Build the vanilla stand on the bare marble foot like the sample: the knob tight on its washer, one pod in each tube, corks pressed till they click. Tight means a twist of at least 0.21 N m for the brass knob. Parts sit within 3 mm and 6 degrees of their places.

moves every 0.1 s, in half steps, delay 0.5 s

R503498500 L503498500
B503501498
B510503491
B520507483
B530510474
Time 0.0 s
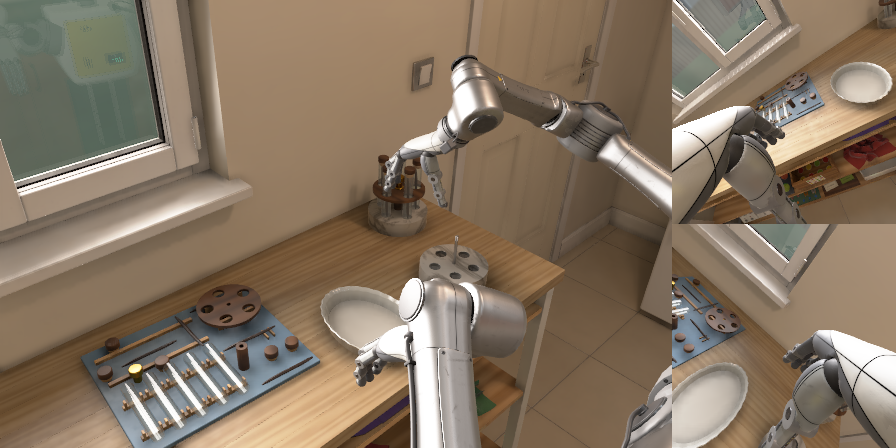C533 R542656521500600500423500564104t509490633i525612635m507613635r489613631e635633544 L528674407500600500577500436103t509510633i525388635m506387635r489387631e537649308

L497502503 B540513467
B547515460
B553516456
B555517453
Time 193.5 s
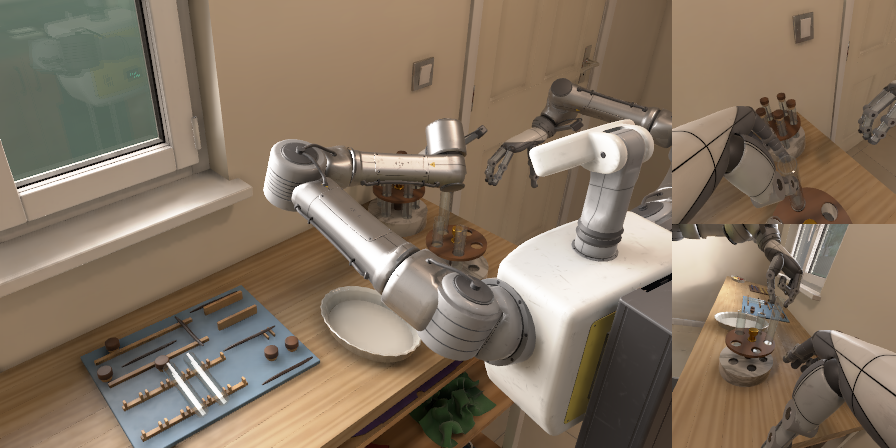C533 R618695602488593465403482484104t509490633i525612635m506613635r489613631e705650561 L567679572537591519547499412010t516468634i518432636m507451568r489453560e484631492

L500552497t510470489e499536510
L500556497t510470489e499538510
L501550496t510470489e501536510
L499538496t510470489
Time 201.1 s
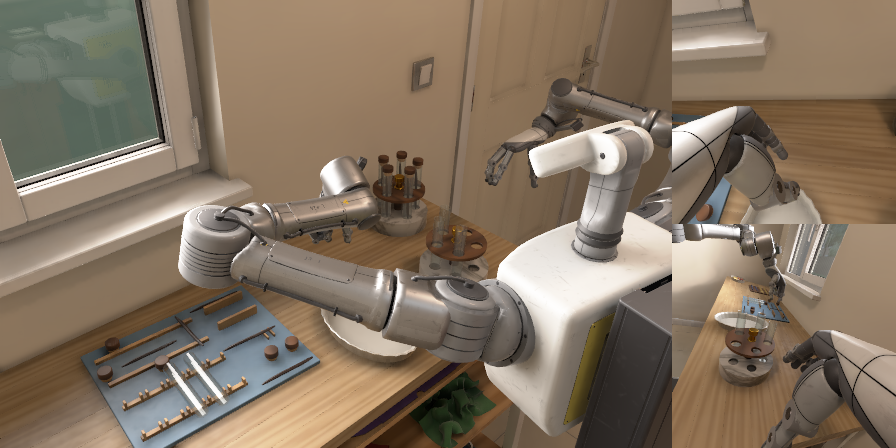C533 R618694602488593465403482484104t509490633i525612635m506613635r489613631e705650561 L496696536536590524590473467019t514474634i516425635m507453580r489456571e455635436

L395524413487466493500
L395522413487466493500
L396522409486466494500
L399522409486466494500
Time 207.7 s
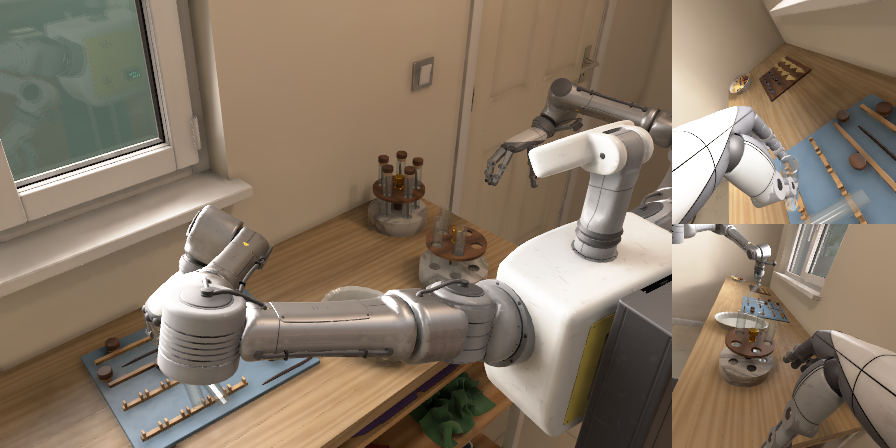C533 R618694601488593465403482484104t509490633i525612635m506613635r489613631e705650561 L427694463500600501579499561011t515469634i516431635m507452569r489455562e462631391

L500498497t500493498
Lt500493498
L507492504500502500500t501486496i502514496m500500501
L517482514501506501500t502476492i504524491
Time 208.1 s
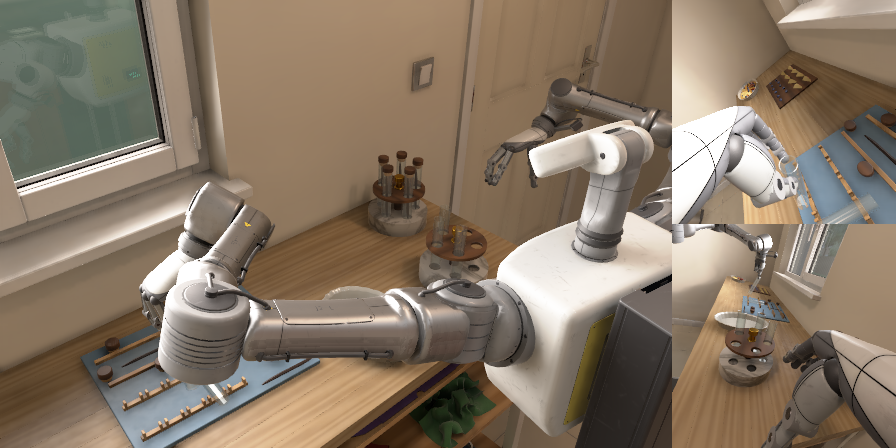C533 R618694602488593465403482484104t509490633i525612635m506613635r489613631e705650562 L427688463500600500579500561011t515469634i516431635m507452569r489455562e463630390

L538474535503518500500t502470489i505529488m499500500
L565470562506530497500t502471489i505529488m500500499r500499499e493488530
L584468583507540496500t503471489m500499498
L595468594507544496500t502471489i502529487r500499499
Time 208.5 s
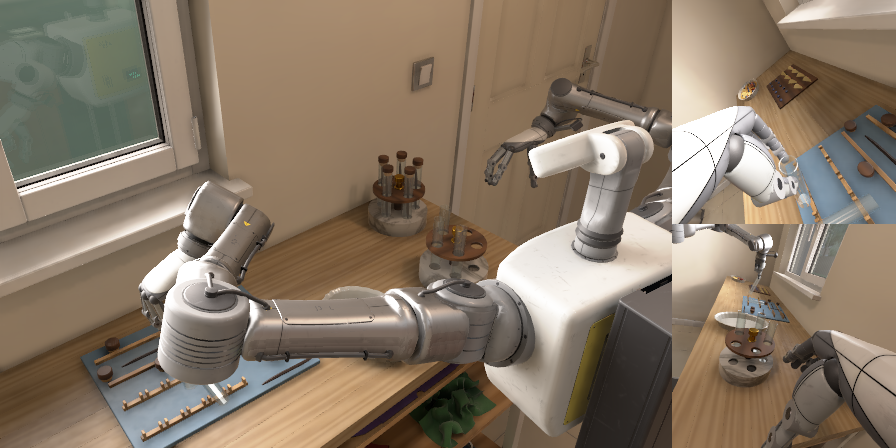C533 R618694601488593465403482484104t509490633i525612635m506613635r489613631e705650561 L427688463500600500579500561010t515468634i516431635m507452570r489455562e462630391

L598472597507546496500t503471489
L598472597507546496500t503471488r500500499
L598470597507546496500t503471488e488484575
L600472595507546496500t503471489e492482579
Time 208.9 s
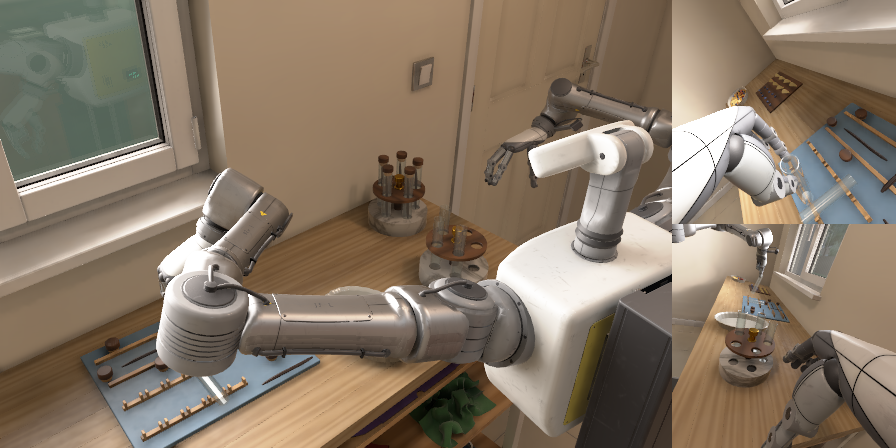C533 R618694601488593465403482484104t509490633i525612635m506613635r489613631e705650561 L441681477502600503591497542009t516467634i521432635m507451569r489454561e461628395

L603472595508548494500t503471489
L605472593508548494500t503471489
L607470588508548494500t503471489
L609470583508548494500t503471489
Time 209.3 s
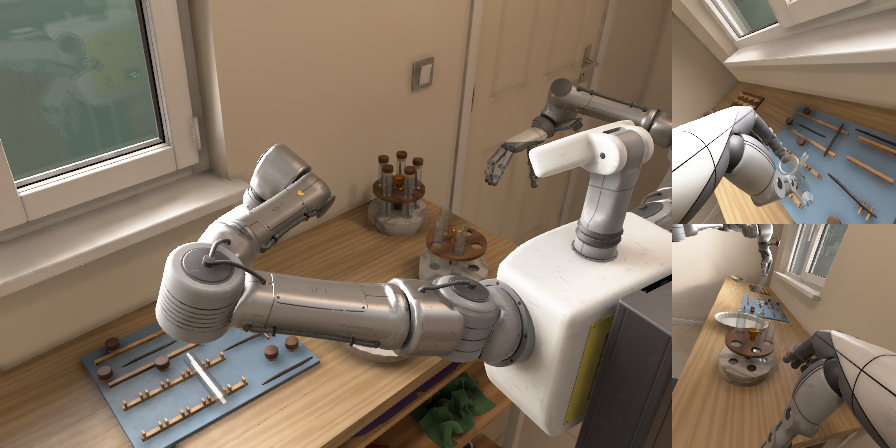C533 R618694602489593465403482484104t509490633i525612635m506613635r489613631e705650562 L458677495505600506599494514009t516467634i518432635m507451568r489454560e459625409

L614470578508550494500t503471489e510484581
L616470573508550494500t503471489e515482579
L621468568508550494500t503471489
L622470564508548494500t503471489
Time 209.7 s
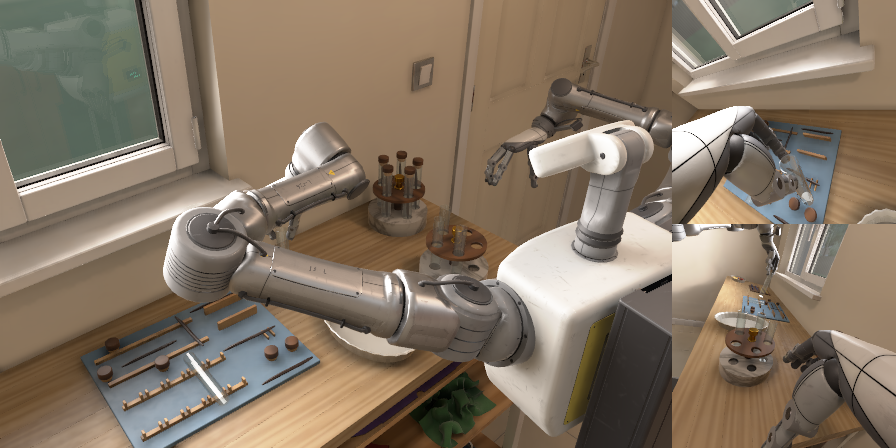C533 R618694602488593465403482484104t509490633i525612635m506613635r489613631e705650561 L483670516511599508597492477009t516467634i518432635m507451568r489454560e458622425

L623470560508548494500t503471489
L628470556508550494500t504471489
L630468550510550493500t504471489e532492579
L630470544510550493500t504471489e537492576
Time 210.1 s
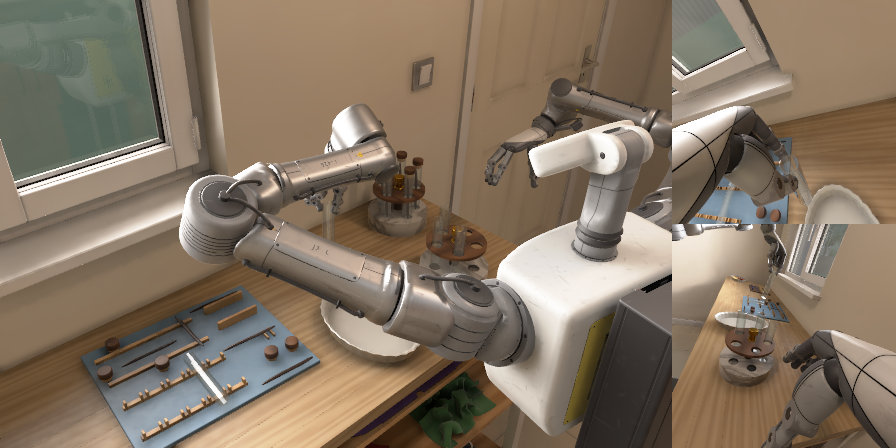C533 R618694602488593465403482484104t509490633i525612635m506613635r489613631e705650561 L504665530515598508585491448009t516467634i518432635m507451568r489454560e461619442

L632468540511550494500t504471489
L633470536508548494500t504471489
L633470536508548494500t504471489
L633470536508548494500t504471489
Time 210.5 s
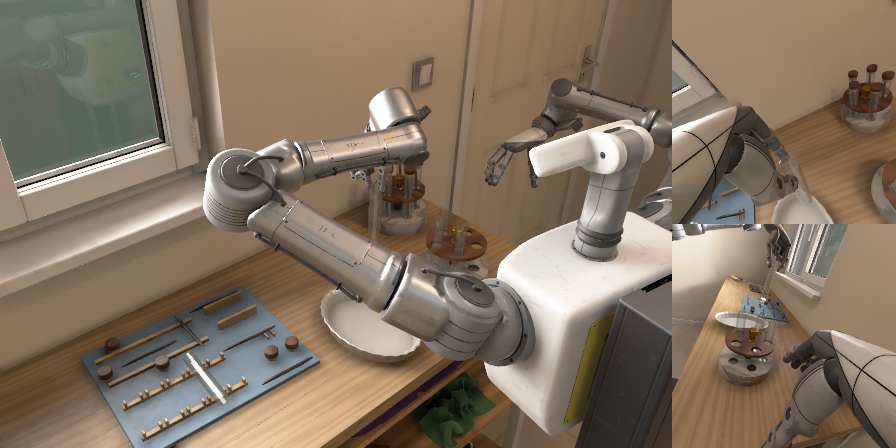C533 R618695602488593465403482484104t509490633i525612635m506613635r489613631e705650561 L530660542521598506562492422009t516467634i518432635m507451568r489454560e467617459

L628478536508546494500t504471489e557506576
L618494532508544494500t504471489
L594520525507536493500t504471489
L562546517506524494500t504471489
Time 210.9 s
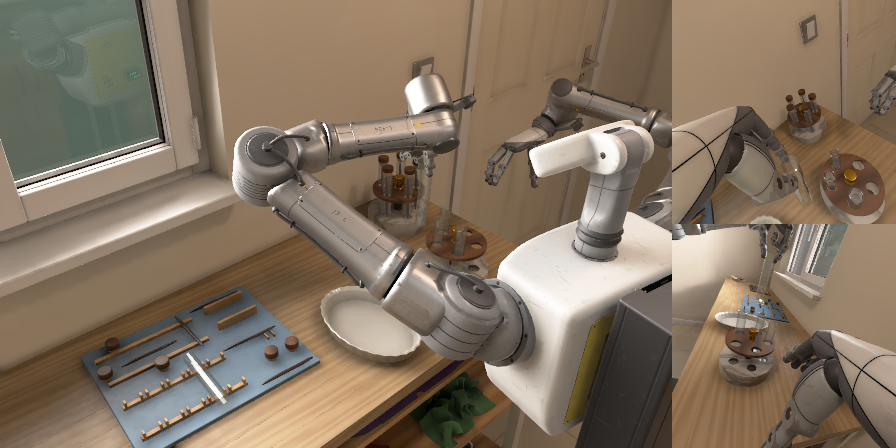C533 R619695602488593465403482484104t509490633i525612635m506613635r489613631e705650561 L561653551525597503528496404009t516467634i518432635m507451568r489454560e477615475

L533562507503512497500t504471489
L513566501t504471489
L503564497t504474490i504526489m500500499
L500562497501500499500t503482494i502518494
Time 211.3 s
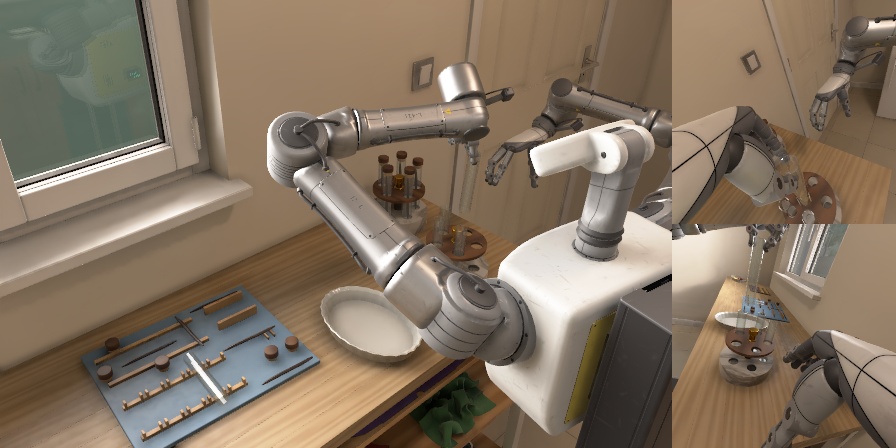C533 R619695602488593465403482484104t509490633i525612635m506613635r489613631e705650561 L583654557528596499500499400009t516467634i518432635m507451568r489454560e488617490

L500552497t502487497i498513496
L500536497i495514495
L499518499t503487497i500514496e497512503
Lt504486496i502513496e497504500
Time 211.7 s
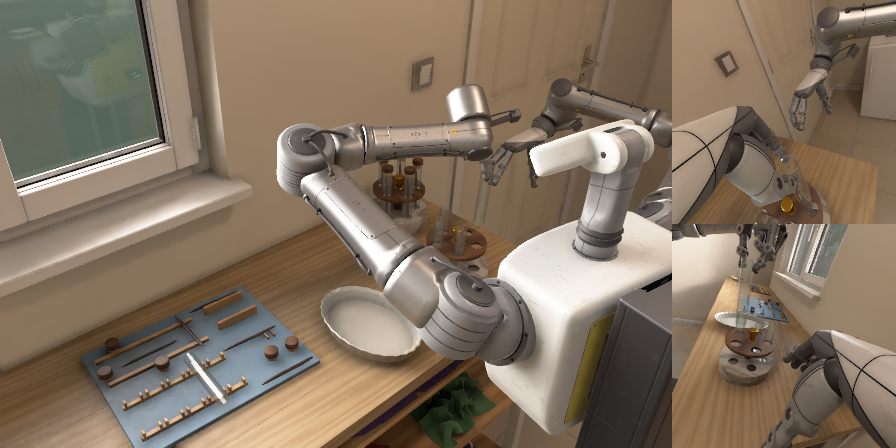C533 R618694602488593465403482484104t509490633i525612635m506613635r489613631e705650561 L586668558529596499497500400009t516467634i523432636m507451568r489454560e489627495

L499500496
hold
hold
hold
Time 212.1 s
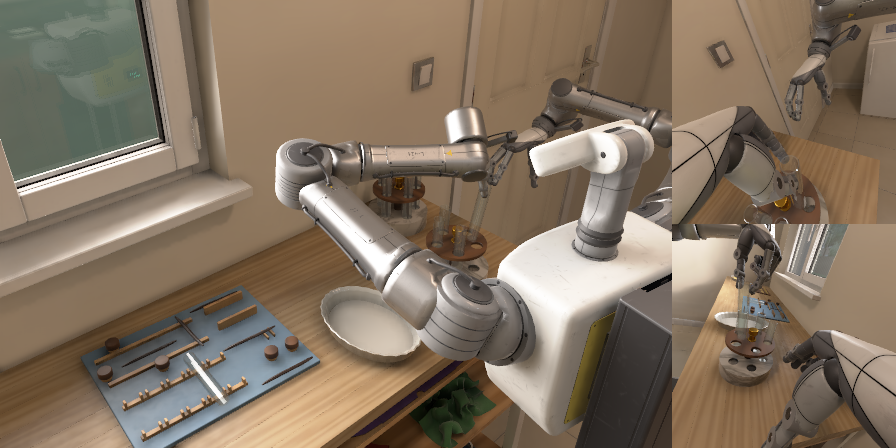C533 R619694602488593465403482484104t509490633i525612635m506613635r489613631e705650561 L586675558529596499497500400010t516468634i516432635m507451567r489454560e488632496

hold
L497498494
hold
hold
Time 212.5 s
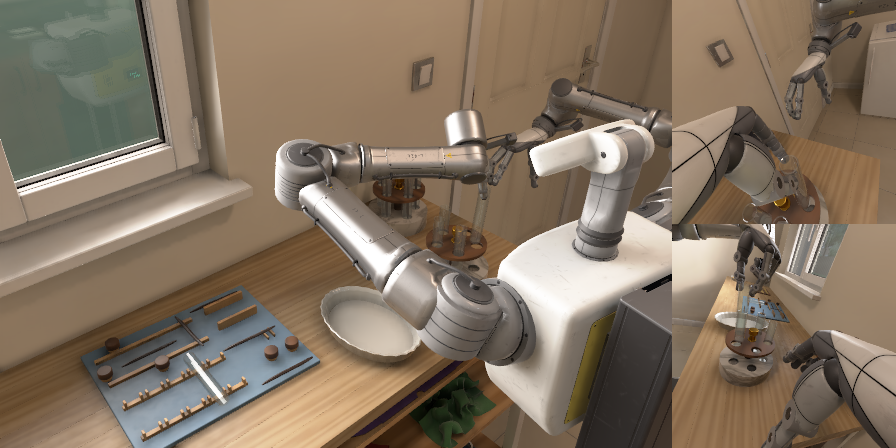C533 R618695602488593465403482484104t509490633i525612635m506613635r489613631e705650561 L586675558529596499497500400010t516468634i516431635m507451567r489454560e488632496

hold
L497502497499500490500
L496506496498500484500
L494508497498500487500
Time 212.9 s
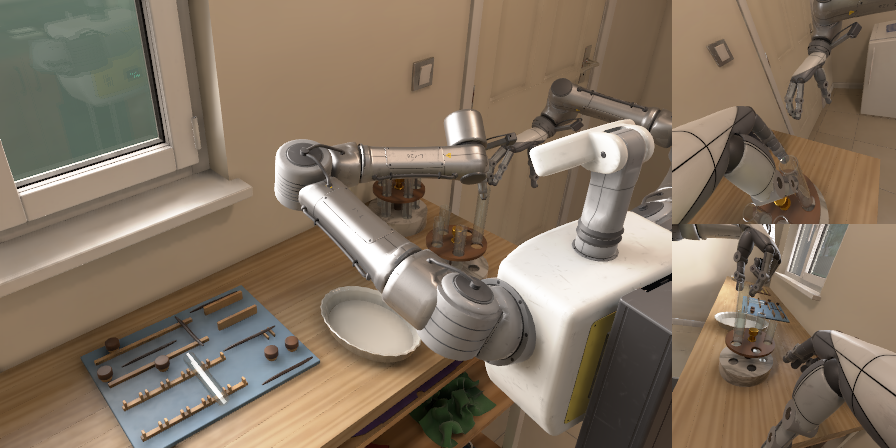C533 R618694602488593465403482484104t509490633i525612635m506613635r489613631e705650561 L586675557529596499497500400010t516468634i516431635m507451567r489454560e487633496

L499508496500500494500
L500506497
L501506496
L500506497
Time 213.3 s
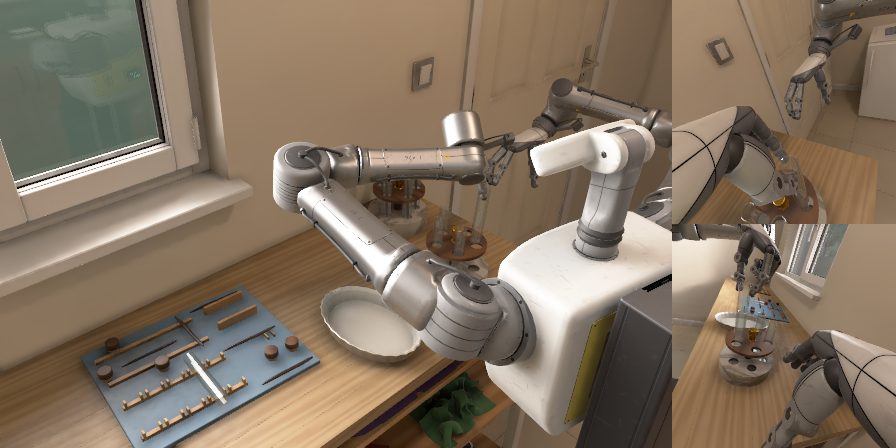C533 R619695602488593465403482484104t509490633i525612635m506613635r489613631e705650561 L586675557534594499497500400010t516468634i516431635m507451567r489454560e485636495

L499506496
L497504497
Lt503484495i503516495
Lt503480493i503519493
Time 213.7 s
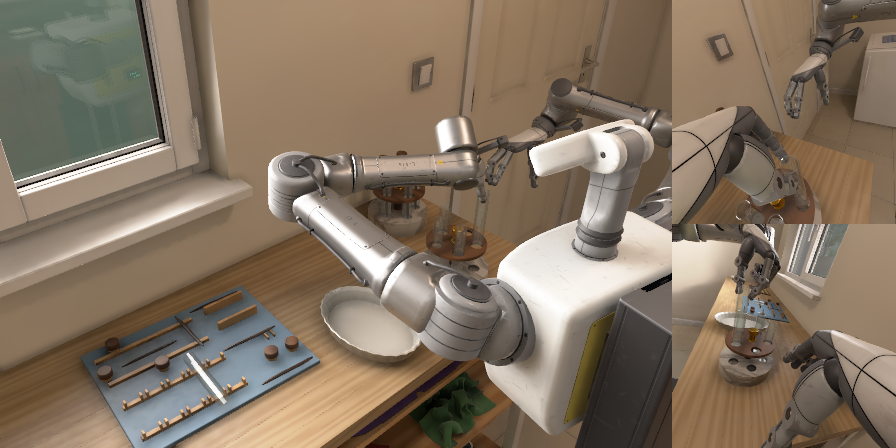C533 R619695602488593465403482484104t509490633i525612635m506613635r489613631e705650561 L586677557536593499497500400010t516468634i516431635m507451567r489454560e484638495

Lt504477492i504522492
Lt504473490i505526489
L500494497t504471489i505529488
L499484496t504471489
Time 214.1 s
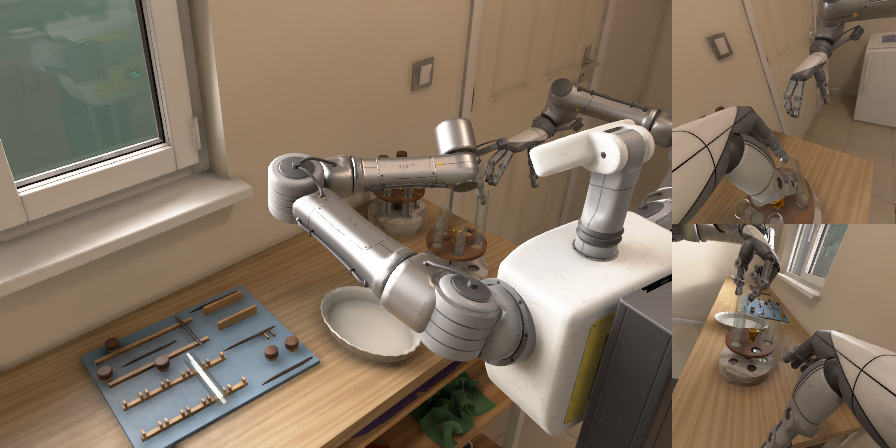C533 R618694602488593465403482484104t509490633i525612635m506613635r489613631e705650561 L585678557537593499497500400010t516467634i517432635m507451567r489454560e484639495

Lt504475491i497527489
Lt504482494i499518493
Lt503487496i499512496
Lt504487496
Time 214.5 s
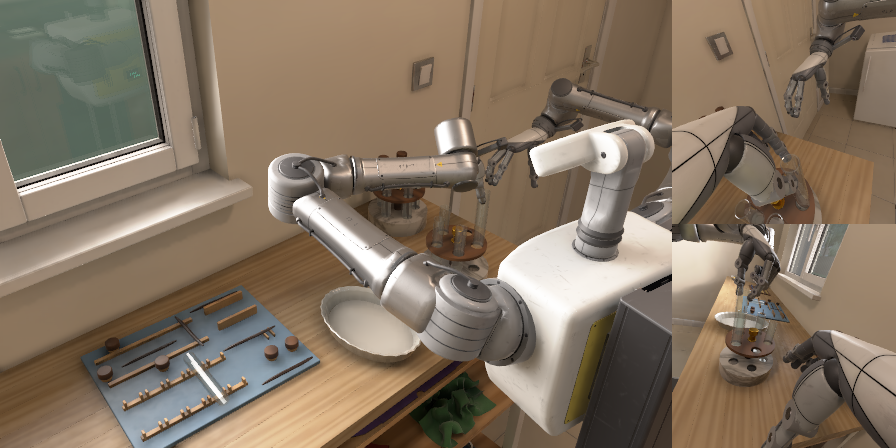C533 R618695602488593465403482484104t509490633i525612635m506613635r489613631e705650561 L585678557537593498497499400008t516466634i524432636m507451567r489454560e484638495

Lt504486496
L499498499501500501500t504487496
L499498499501500504500
L500500497
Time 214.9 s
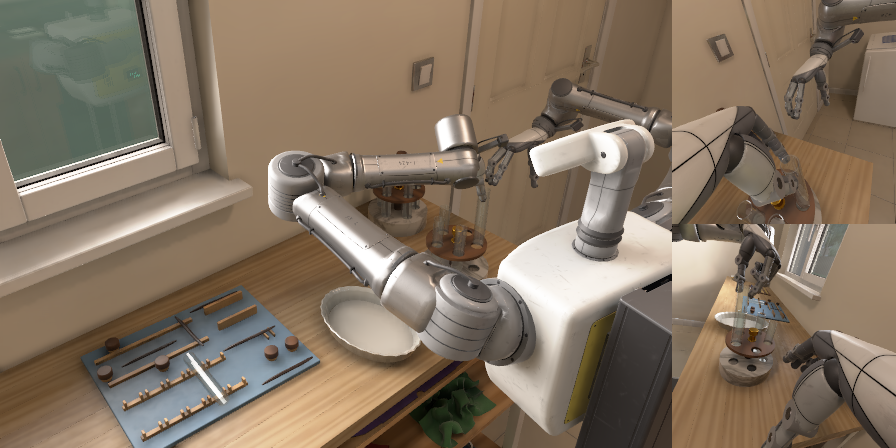C533 R619694602488593465403482484104t509490633i525612635m506613635r489613631e705650561 L585676557536593499497500400009t516467634i517432635m507451567r489454560e484637494

L500504497
L500506497
L500506497
L500506497
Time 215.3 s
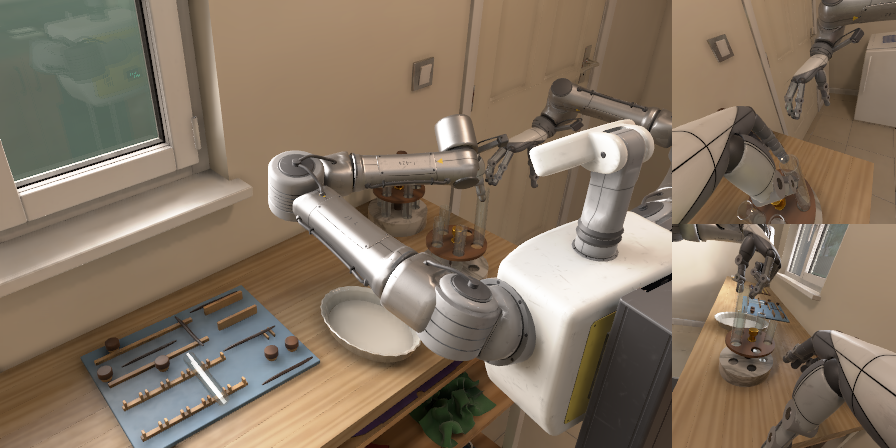C533 R618694602488593465403482484104t509490633i525612635m506613635r489613631e705650561 L585676558535594499497500400010t516467634i516431635m507451567r489454560e485637495

L500506497
Lt503486496i502515495
L499504496t504482495i503518494
Lt504479494i504521493
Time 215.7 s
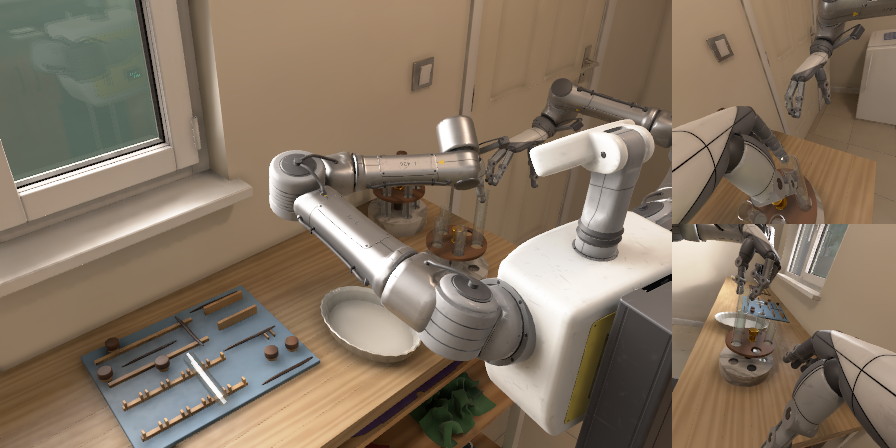C533 R618695602488593465403482484104t509490633i525612635m506613635r489613631e705650561 L585677558535594499497500400010t516467634i516431635m507451567r489454560e485638495

Lt504476492i504523491
L500502497t505472490i505527489
L500494497t505471489i505529488
L500486497t505471489
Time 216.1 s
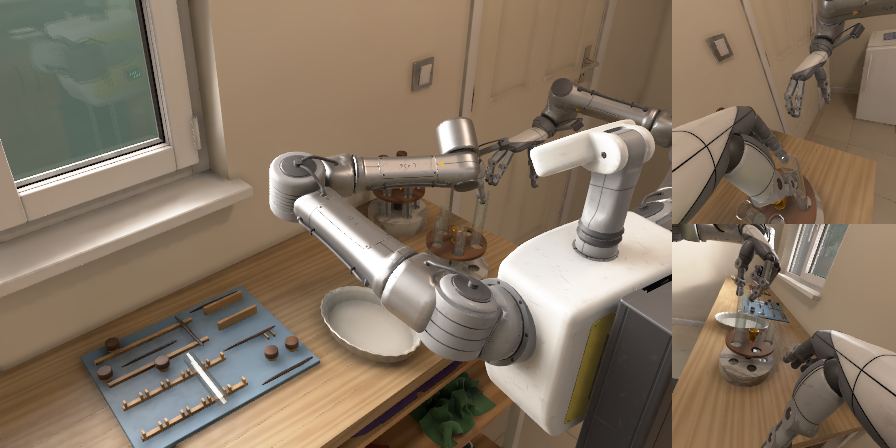C533 R619694602488593465403482484104t509490633i525612635m506613635r489613631e705650561 L585678557535594499497500400009t516467633i516432635m507451567r489454560e485638495

L500484497t505475490i502526489
Lt504482494i503517494
L499496496t503488496i502512496
Lt503488497i500513496
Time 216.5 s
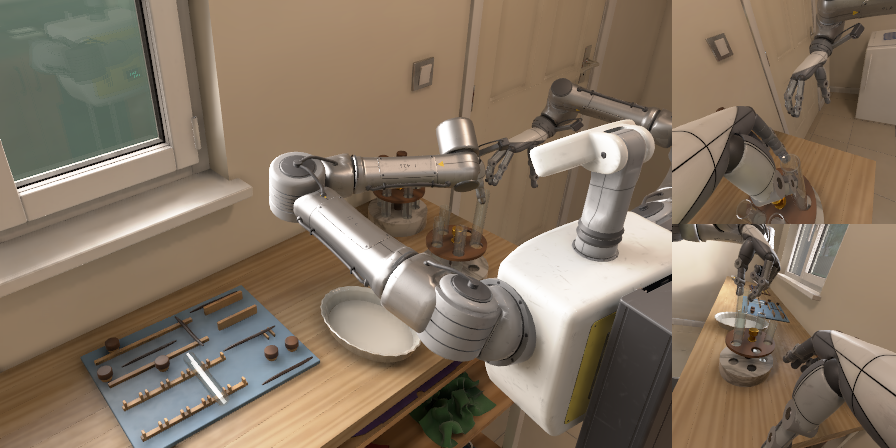C533 R618695602488593465403482484104t509490633i525612635m506613635r489613631e705650561 L585678557535594499497500400008t516466634i519432635m507451567r489454560e485638495

Lt503488497
L500500497t503487497
L501500496503500500500
L501502496
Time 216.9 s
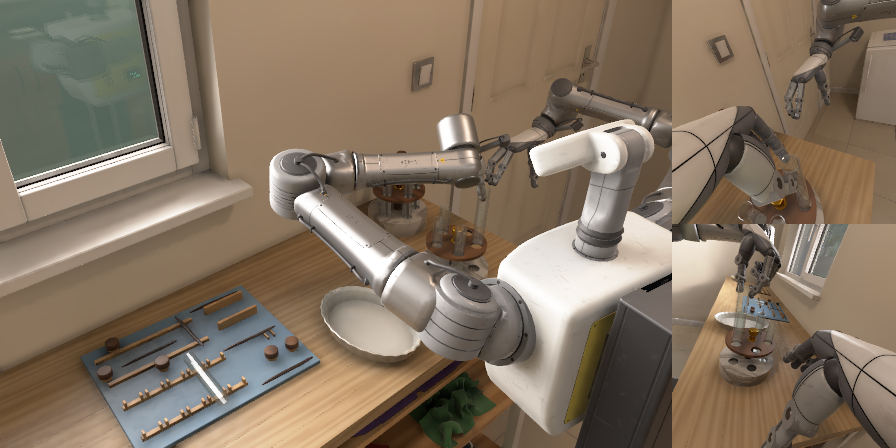C533 R619694602488593465403482484104t509490633i525612635m506613635r489613631e705650561 L585676557535594499497500400009t516467634i517432635m507451567r489454560e485637495

L500504497501500501500
L499506499
L500506497
L500506497e501502501
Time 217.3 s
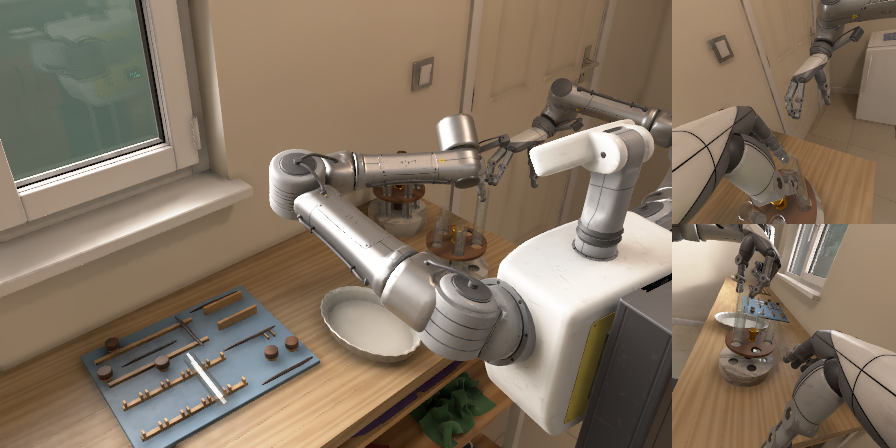C533 R618694602488593465403482484104t509490633i525612635m506613635r489613631e705650561 L585676558535594500497501400010t516467634i516432635m507451567r489454560e485637495

L499506496
L499506496t503484495i502516495
Lt503481494i503519494
Lt504478492i504522492
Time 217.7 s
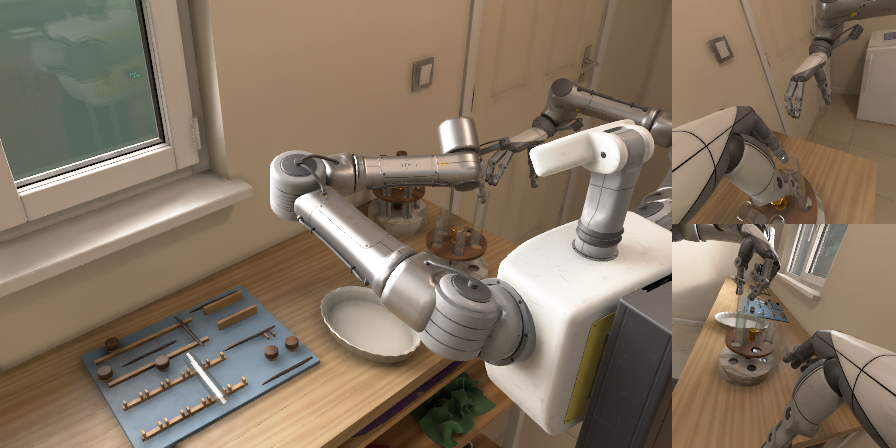C533 R618694602488593465403482484104t509490633i525612635m506613635r489613631e705650561 L586678558534594500497501400009t516467634i516432635m507451567r489454560e485638495

Lt504475491i505525490
L499504499t504471489i505529488
L500494497t504472489
L499484496t504472489
Lt504475490i501526489
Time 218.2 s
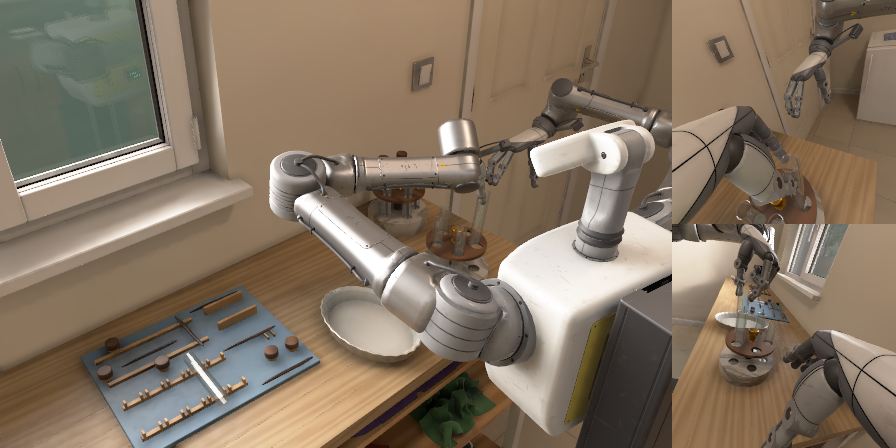C533 R618694602488593465403482484104t509490633i525612635m506613635r489613631e705650561 L585678557534594500497502400009t516467634i516432635m507451567r489454560e485638495

L499490496t503483494i499518493
Lt503488497i498513496
Lt504485496i500516495
Lt504479493i503520493
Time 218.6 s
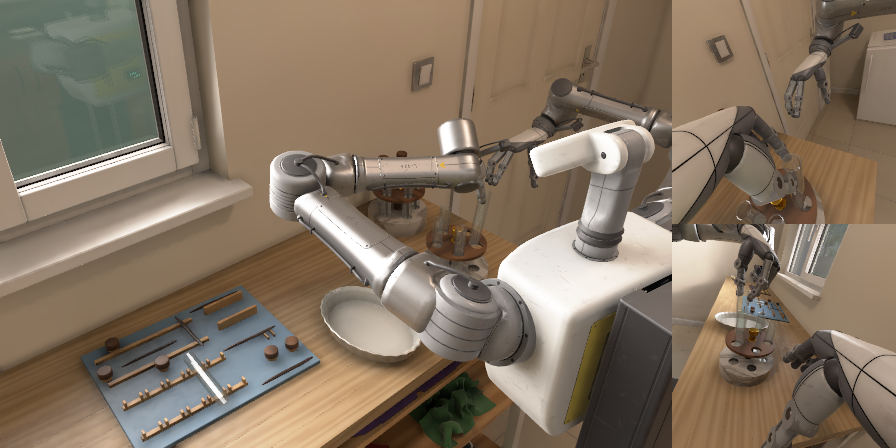C533 R618695602488593465403482484104t509490633i525612635m506613635r489613631e705650561 L586677557534594500497501400008t516466634i520432635m507451567r489454560e485637495

L496500499500500497500t505476491i504523491
L494500500500500494500t505473490i505526490
L493502499t505471489i505529488
L497504497500500497500t505472489
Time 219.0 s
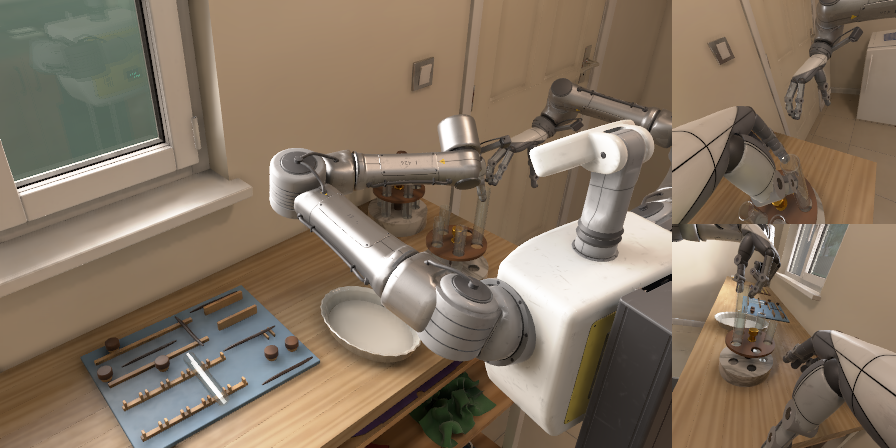C533 R618694602488593465403482484104t509490633i525612635m506613635r489613631e705650561 L585676557534594500497501400009t516467634i516432635m507451567r489454560e485636495

L500506497i501529487
L500506497
L499506496
L499506496
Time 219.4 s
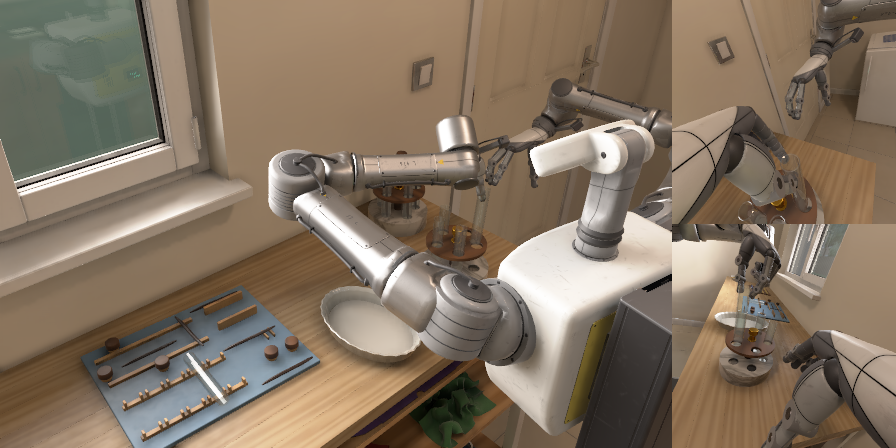C533 R618694602488593465403482484104t509490633i525612635m506613635r489613631e705650561 L585676558536593500497501400008t516466634i521432636m507451567r489454560e484638494

L499506496
hold
hold
L500494497
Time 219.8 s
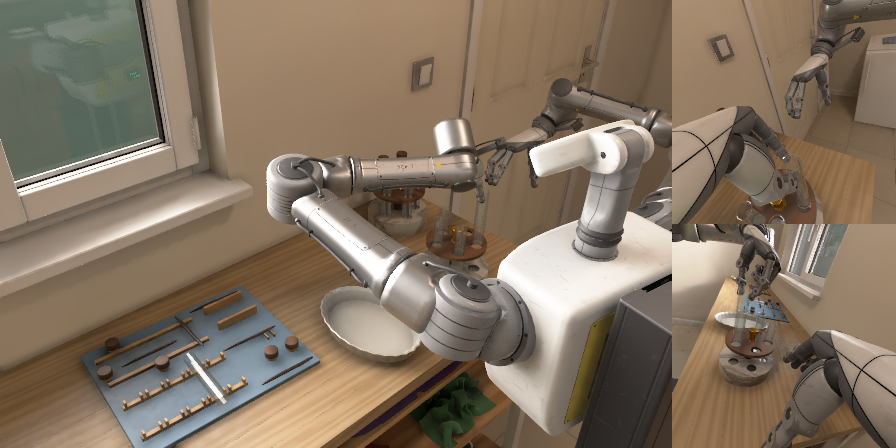C533 R619695602488593465403482484104t509490633i525612635m506613635r489613631e705650561 L585678558537593500497501400008t516466634i517433635m507451567r489454560e484639494

L500486497500500500500
L500486497
L499490496
hold
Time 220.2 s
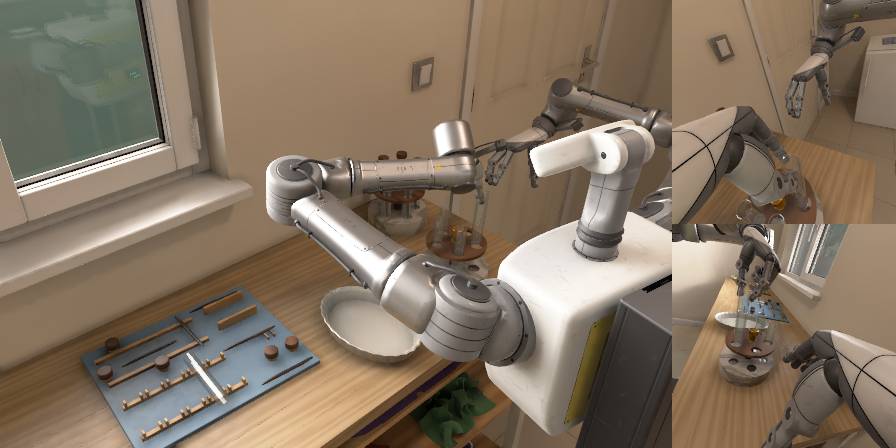C533 R618694602488593465403482484104t509490633i525612635m506613635r489613631e705650561 L585678558537593500497501400008t516466634i517433635m507451567r489454560e483639494

hold
L499498496500500497500
L500500494499500493500
L500502494
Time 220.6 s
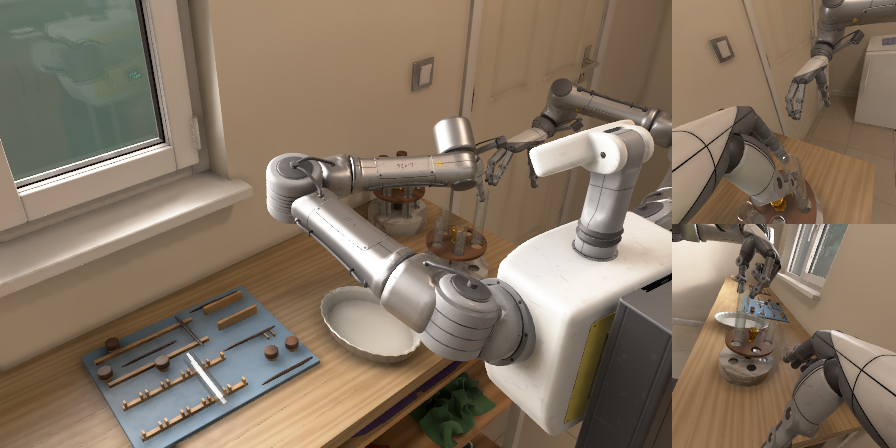C533 R619695602488593465403482484104t509490633i525612635m506613635r489613631e705650561 L585676558537593500497501400008t516466634i517433635m507451567r489454560e484638494

L500504494
L499504496
L499506496
L500506497
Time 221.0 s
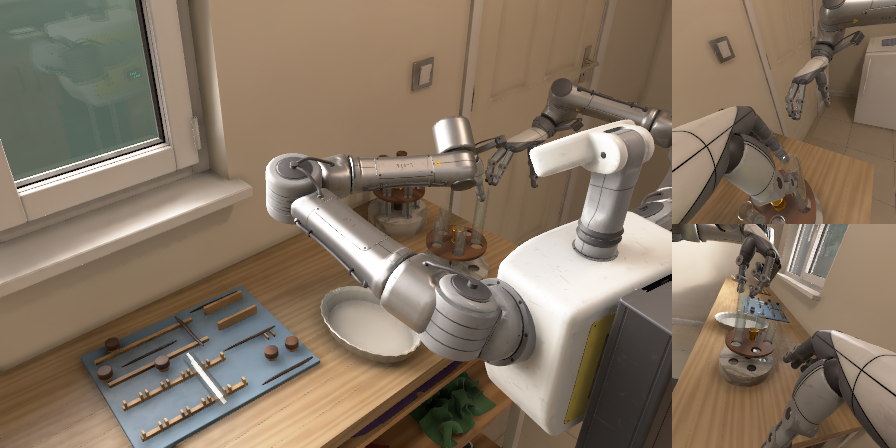C533 R619695602488593465403482484104t509490633i525612635m506613635r489613631e705650561 L585676557539592499497501400008t516466634i517433635m507451567r489454560e483639493

L500508497
hold
hold
hold
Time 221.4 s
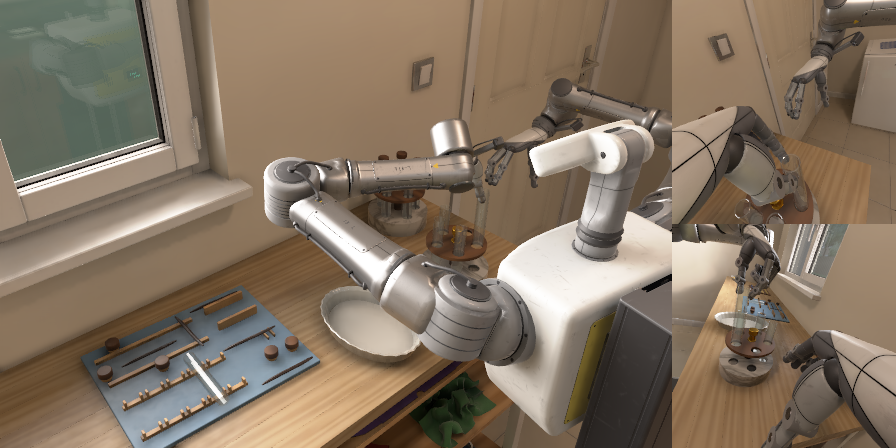C533 R619694602488593465403482484104t509490633i525612635m506613635r489613631e705650561 L585677557540592499497501400008t516466634i517433635m507451567r489454560e482640493

L499506496
L499516496
L500532497
L500544497t504478492i503521492e499532504
